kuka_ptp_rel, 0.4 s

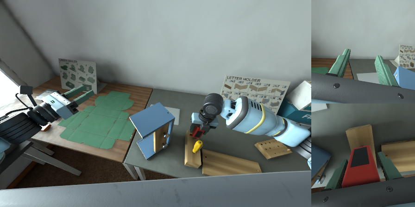R joints 70 52 -69 114 70 -92 71, 408 -251 919, 0 0 -100, -23 -97 0, 60. L joints 20 75 -16 131 9 -9 65, 477 263 1161, 82 -58 0, -58 -82 1, 52. Torso joints 496. Base. Head -3 45. Camera 123 -4 1424, 71 -4 -70, -5 -100 0

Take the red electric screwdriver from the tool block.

R: PTP_REL {A1 -0.37, A2 0.40, A3 0.11, A4 0.29, A5 -0.31, A6 0.85, A7 -0.13}
R: GRIP(19.8)
